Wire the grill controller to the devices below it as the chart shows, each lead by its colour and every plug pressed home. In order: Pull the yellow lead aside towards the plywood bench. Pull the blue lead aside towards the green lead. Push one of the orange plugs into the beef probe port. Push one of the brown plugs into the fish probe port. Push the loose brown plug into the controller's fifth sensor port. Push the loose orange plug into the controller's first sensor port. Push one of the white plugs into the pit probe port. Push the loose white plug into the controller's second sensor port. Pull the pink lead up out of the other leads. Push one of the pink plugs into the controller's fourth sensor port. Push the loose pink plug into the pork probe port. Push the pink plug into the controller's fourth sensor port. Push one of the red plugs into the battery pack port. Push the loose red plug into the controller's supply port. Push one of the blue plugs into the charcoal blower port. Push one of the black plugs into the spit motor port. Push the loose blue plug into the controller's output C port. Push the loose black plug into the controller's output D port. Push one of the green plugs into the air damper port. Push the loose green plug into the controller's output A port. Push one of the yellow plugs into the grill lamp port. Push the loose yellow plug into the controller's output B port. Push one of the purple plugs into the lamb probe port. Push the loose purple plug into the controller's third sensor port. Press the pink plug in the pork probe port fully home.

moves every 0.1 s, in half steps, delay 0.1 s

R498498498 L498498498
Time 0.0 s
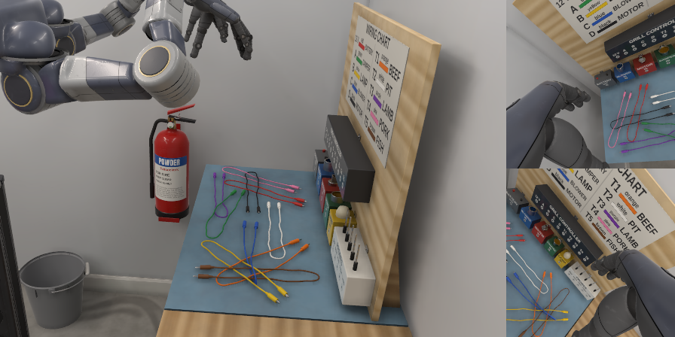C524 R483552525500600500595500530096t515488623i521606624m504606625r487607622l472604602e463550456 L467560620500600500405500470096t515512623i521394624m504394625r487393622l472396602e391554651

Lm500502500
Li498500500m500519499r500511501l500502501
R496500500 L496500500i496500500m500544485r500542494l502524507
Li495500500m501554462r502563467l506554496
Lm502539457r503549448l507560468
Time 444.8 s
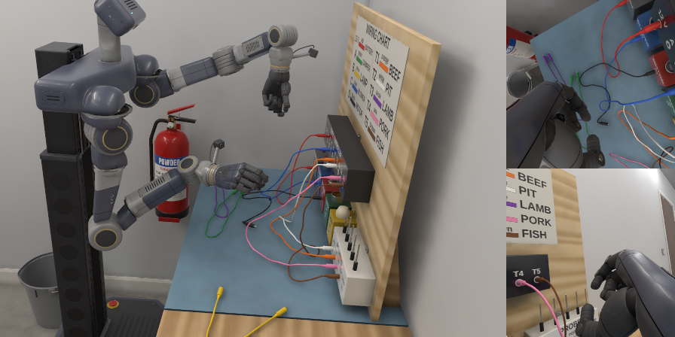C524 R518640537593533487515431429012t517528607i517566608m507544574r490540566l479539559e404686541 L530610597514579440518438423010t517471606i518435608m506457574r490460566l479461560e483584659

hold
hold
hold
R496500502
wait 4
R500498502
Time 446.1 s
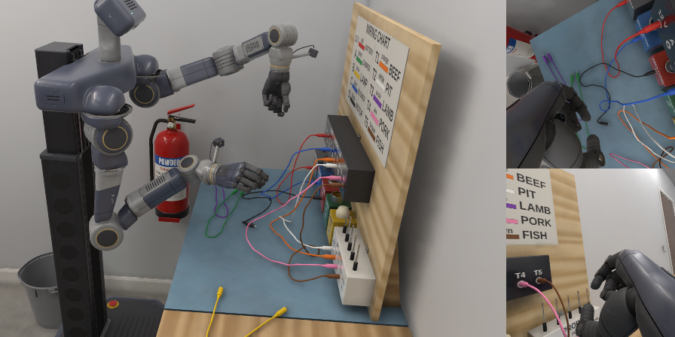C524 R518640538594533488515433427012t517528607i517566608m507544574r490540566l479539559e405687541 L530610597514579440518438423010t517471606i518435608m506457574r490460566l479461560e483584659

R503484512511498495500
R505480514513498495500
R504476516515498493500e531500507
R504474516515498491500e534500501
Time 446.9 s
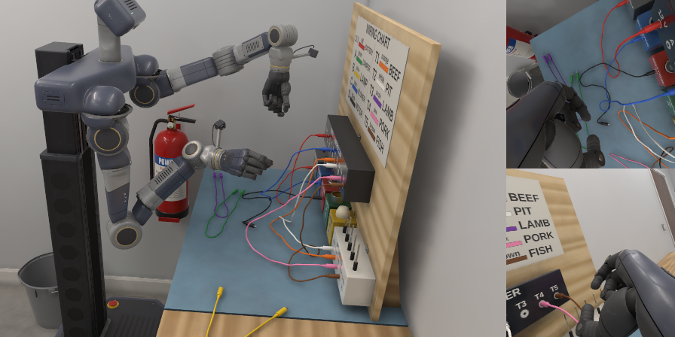C524 R521629545597524497510447416012t517528607i517566608m507544574r490540566l479539559e417687544 L530610597514579440518438423010t517471606i518435608m506457574r490460566l479461560e483584659

R503462516509496491500e546492482
R501464514507496491500e546490476
R501466514503496490500e545488470
R499472512501496492500e544486464
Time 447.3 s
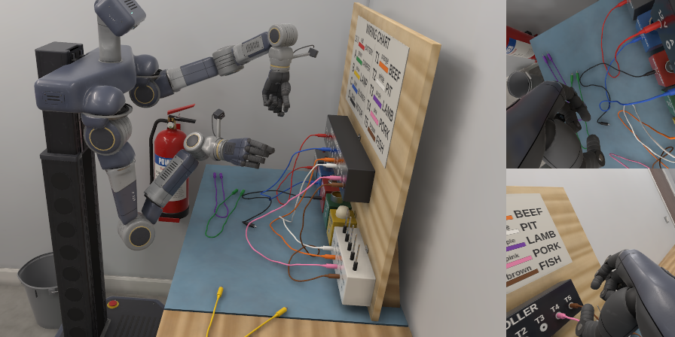C524 R522621548599516501509452413012t517528607i517566608m507544574r490540566l479539559e427685540 L530610597514579440518438423010t517471606i518435608m506457574r490460566l479461560e483584659

R499478510498496496500e538484457
R497486508494498497500e535482451
R497494506492498497500e529480446
R498504502492498501500e523478444
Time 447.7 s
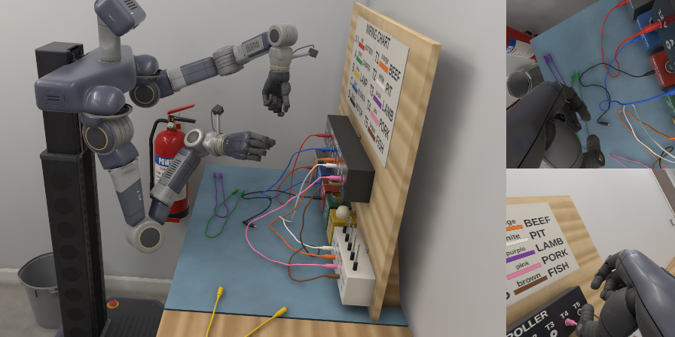C524 R522617550599513503509449414012t517528607i517566608m507544574r490540566l479539559e435682531 L530610597514579440518438423010t517471606i518435608m506457574r490460566l479461560e483584659

R498512498490500503500e518476441
R497520494487502505500e512476441
R495528489487502509500e505476442
R493534485487504511500e499474444
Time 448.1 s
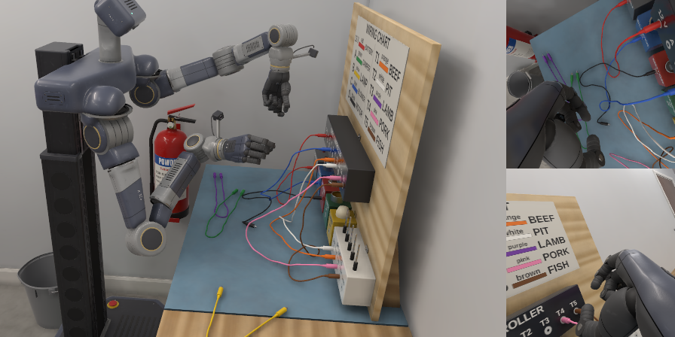C524 R522620549599516501510443419012t517528607i517566608m507544574r490540566l479539559e438677518 L530610597514579440518438423010t517471606i518435608m506457574r490460566l479461560e483584659

R494536481487506511500e497476447
R494540477487506511500e492476451
R492540475489506511500e490478455
R490538475491506511500e488478461
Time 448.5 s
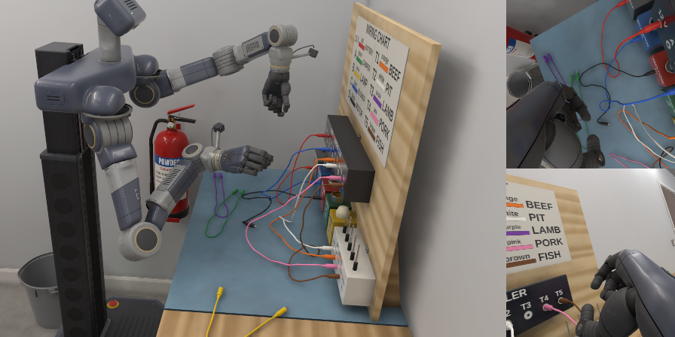C524 R521629544597523495512436424012t517528607i517566608m507544574r490540566l479539559e437672506 L530610597514579440518438423010t517471606i518435608m506457574r490460566l479461560e483584659

R488536477491506511500e487482467
R490532479491504511500e489484471
R490526481493504509500e490488477
R491520485495504508500e492490483
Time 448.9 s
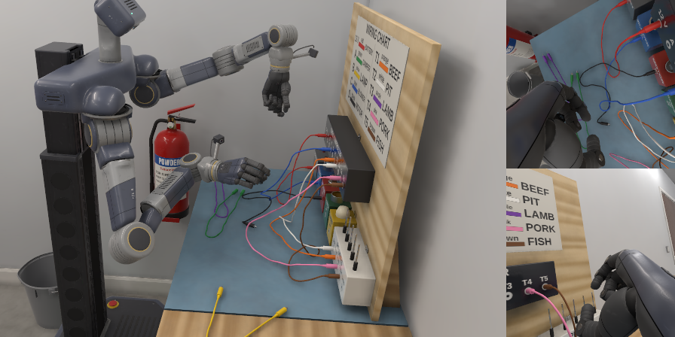C524 R519638538594531489514432428012t517528607i517566608m507544574r490540566l479539559e433667497 L530610597514579440518438423010t517471606i518435608m506457574r490460566l479461560e483584659

R493514489e495492489
R495508493498502502500
hold
hold
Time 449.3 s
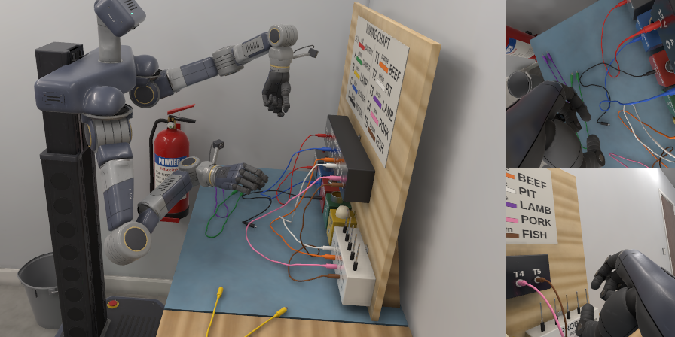C524 R518641537594533487515431429012t517528607i517566608m507544574r490540566l479539559e432666495 L530610596514579440518438423010t517471606i518435608m506457574r490460566l479461560e483584659

hold
R500496480500502500500 L496506500500512500500
R502492456500506500500 L496514496502524500500
R504490438500508500500e471482471 L497522492502536500500
R506490430500508498500e469478467 L495528487502544500500
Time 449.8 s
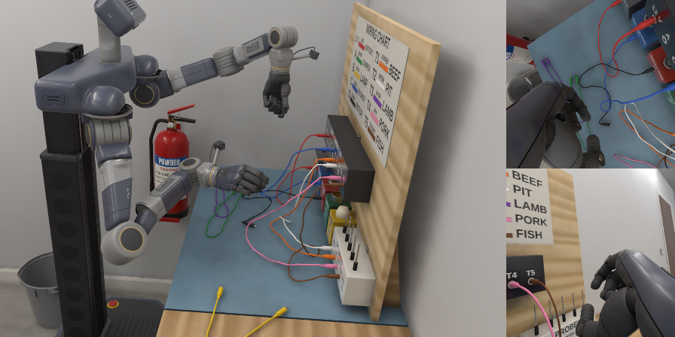C524 R518640530593533485513431429012t517528607i517566608m507544574r490540566l479539559e428664492 L530612596506579439509439421010t517471606i518435608m506457574r490460566l479461560e484586659

R504492434500506498500e469480471 L495532487502550498500
R503492448500506500500e474486479 L493534485502554498500
R501492472e487492491 L493534485504554498500
Re498498498 L495534486504554498500
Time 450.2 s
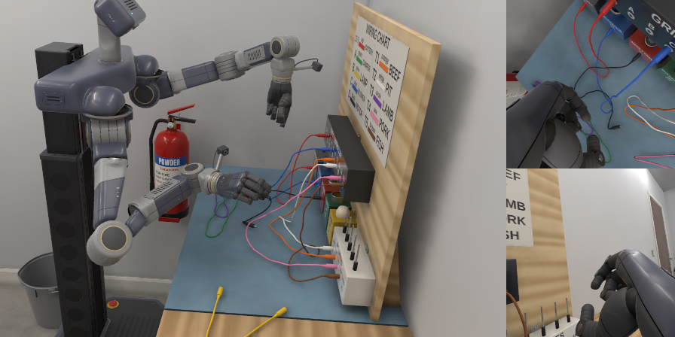C524 R520638518593533481509431428012t517528607i517566608m507544574r490540566l479539559e423661488 L528619593486580442482440422010t517471606i518435608m506457574r490460566l479461560e485589658

L495534486504554498500
L493532485502554498500
L491534485502554496500
L493534485502554496500e503512490
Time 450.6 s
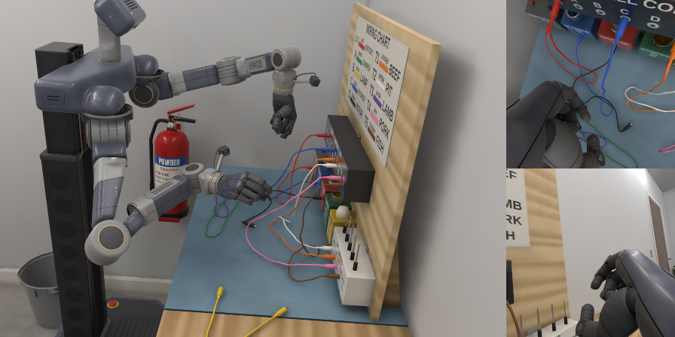C524 R520638516592533480509431428012t517528607i517566608m507544574r490540566l479539559e422660487 L526628589463582457447443437010t517471606i518435608m506457574r490460566l479461560e486593655

L494532483502554496500e501508490
L492532483503554494500
L490534483503554494500
L492534483503554494500
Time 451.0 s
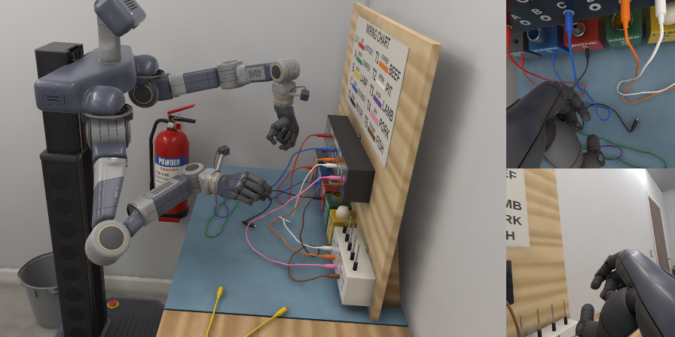C524 R520638516592533480509431428012t517528607i517566608m507544574r490540566l479539559e422660487 L525635586452584477424446463010t517471606i518435608m506457574r490460566l479461560e487596652

L491534485501554492500
L489534485501554492500
L489534485501554492500e502514498
L489532485499554492500e502512500
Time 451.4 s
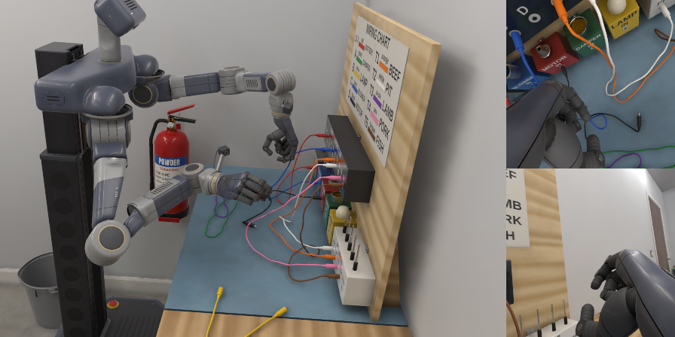C524 R520638516592533480509431428012t517528607i517566608m507544574r490540566l479539559e422660487 L523642583450587496414450492010t517471606i518435608m506457574r490460566l479461560e488600651

L489532485497552492500e502516504
L487534485497552492500
R498498502 L487534487497554492500
L489534489495554491500
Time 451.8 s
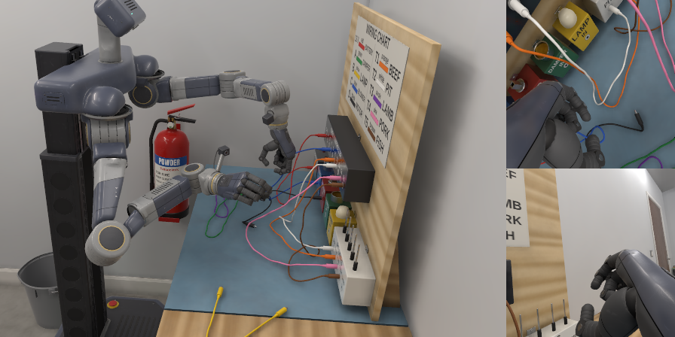C524 R520638516592533480509431428012t517528607i517566608m507544574r490540566l479539559e422661487 L522650580458589514415455528010t517471606i518435608m506457574r490460566l479461560e488603652

L489532489493552491500
L489532489493552489500
L489534489491552489500e501528516
L487534489489552491500e498528518
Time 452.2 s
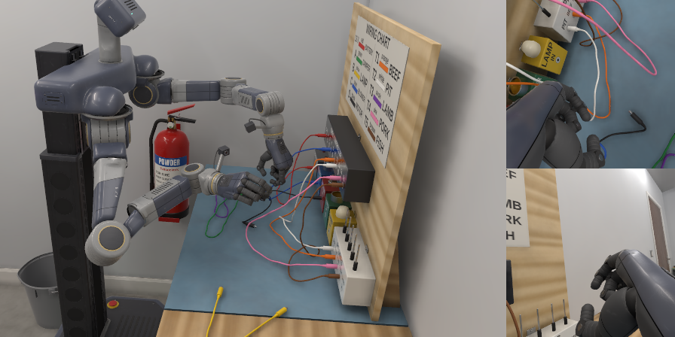C524 R520638516592533480509431428012t517528607i517566608m507544574r490540566l479539559e422661487 L520658578472593526431462562010t517471606i518435608m506457574r490460566l479461560e489610654

L487534491489552493500e496536520
L489534493487552493500e497542516
L490532495483552492500e494542522
L490532495480552494500e492546519
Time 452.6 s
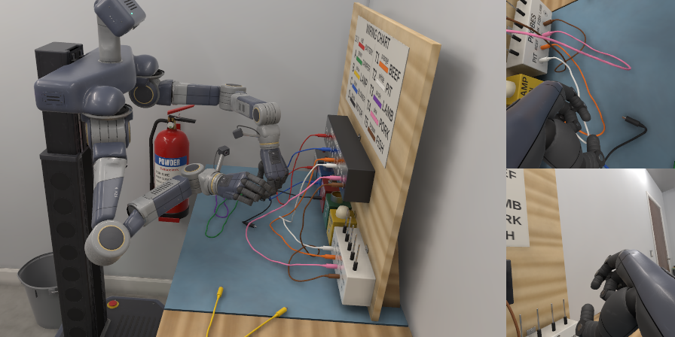C524 R520638516592533480509431428012t517528607i517566608m507544574r490540566l479539559e422660487 L519666575488596525460472587010t517471606i518435608m506457574r490460566l479461560e488617658

L490532495480550496500e491548515
L492532497478548498500e489550511
L494528499478544498500e487548511
L496526502478538500500e487544505
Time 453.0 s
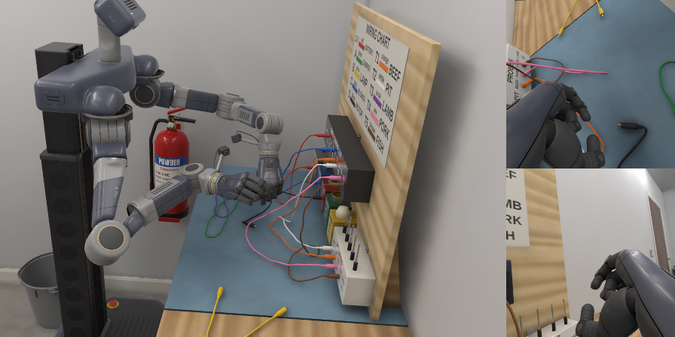C524 R520638516592533480509431428012t517528607i517566608m507544574r490540566l479539559e422660487 L517673573499599513495487599010t517471606i518435608m506457574r490460566l479461560e486627662

L496526502484526501500
L496526500490514501500
L498514500
L498504502
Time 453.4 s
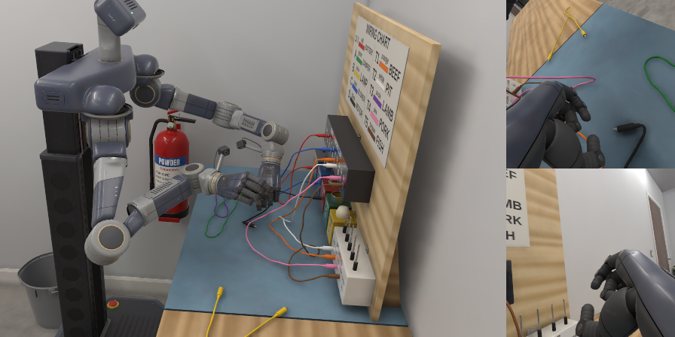C524 R520638516592533480509431428012t517528607i517566608m507544574r490540566l479539559e422660487 L517679572500600500516500599010t517471606i518435608m506457574r490460566l479461560e484635662

hold
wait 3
L498498502500502500500
R498498504 L500496504
hold
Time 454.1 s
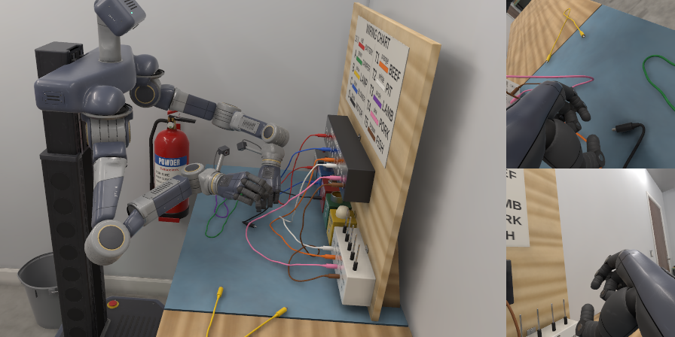C524 R520638516592533480509431428012t517528607i517566608m507544574r490540566l479539559e422660487 L517680572500600500517500599010t517471606i518435608m506457574r490460566l479461560e484635662

L498498502
hold
hold
L488510501
L478524500
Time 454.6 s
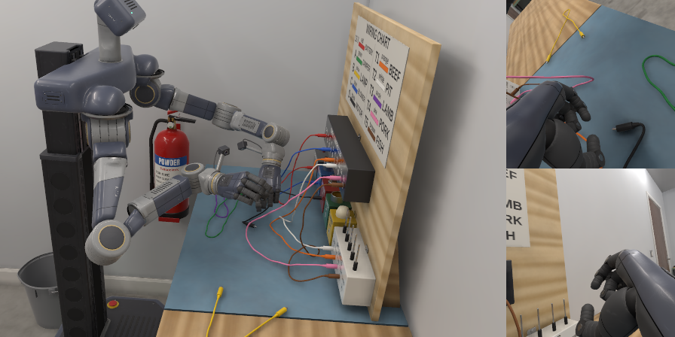C524 R520638517592533480509431428012t517528607i517566608m507544574r490540566l479539559e422660487 L517680573500600500517500599010t517471606i518435608m506457574r490460566l479461560e484635662

L476538500500502500500
L478546500
L484550501500502500500e490522503
L490546501
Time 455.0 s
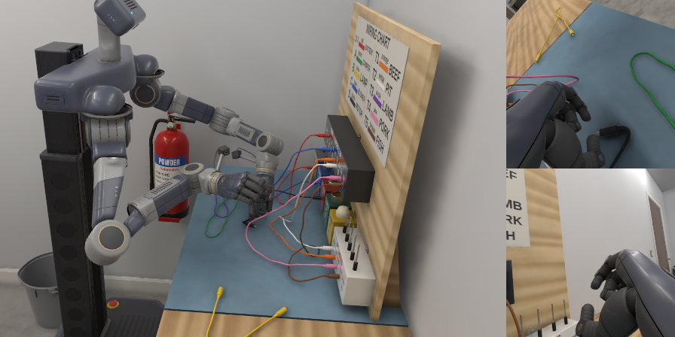C524 R520638517592533480509431428012t517528607i517566608m507544574r490540566l479539559e422660487 L512689572500600500518500598010t517471606i518435608m506457574r490460566l479461560e481640663

L496536502
L498526502
L498516502
L498512502
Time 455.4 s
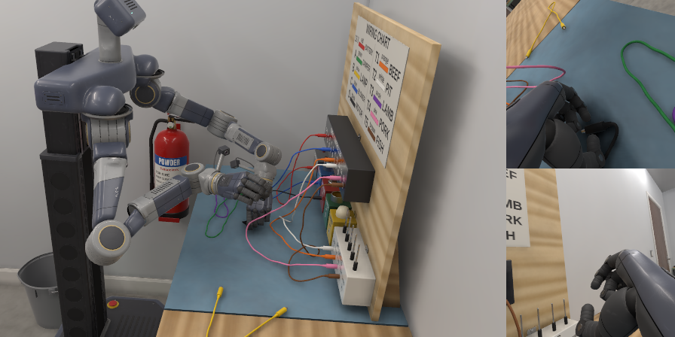C524 R520638517592533480509431428012t517528607i517566608m507544574r490540566l479539559e422660487 L512697572500600500519500598010t517471606i518435608m506457574r490460566l479461560e480644663

hold
hold
Lt500496500i500504500
Lt500495500
Li500505500
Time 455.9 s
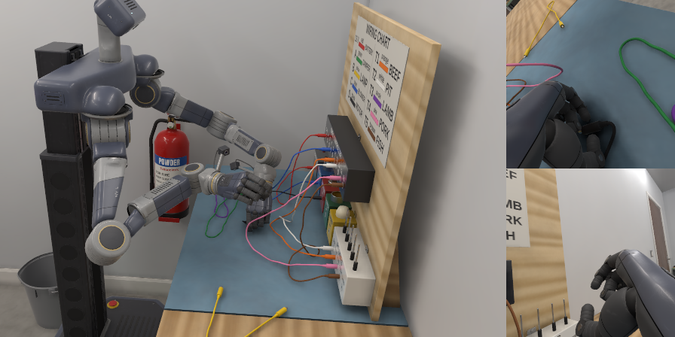C524 R520638517592533480509431428012t517528607i517566608m507544574r490540566l479539559e422660487 L511698572500600500519500598007t517469606i518437607m506457574r490460566l479461560e480645663

Li500504501
Li500504501
Lt500501500
Lt501495497i501506497m500500499r500500499l500500499
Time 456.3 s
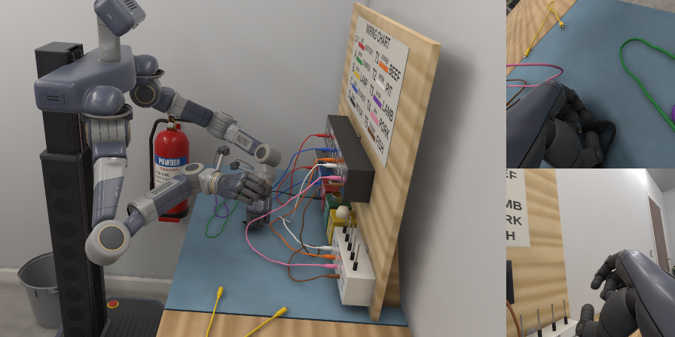C524 R520638517592533480509431428012t517528607i517566608m507544574r490540566l479539559e422660487 L511697572500600500519500598003t517466607i518441608m506457574r490460566l479461560e480645663

Lt502488494i503512493m500500497r500500497l500500497
Lt502483491i503516490
Lm500500497r500500497l501500497
Lm500500497r500500497
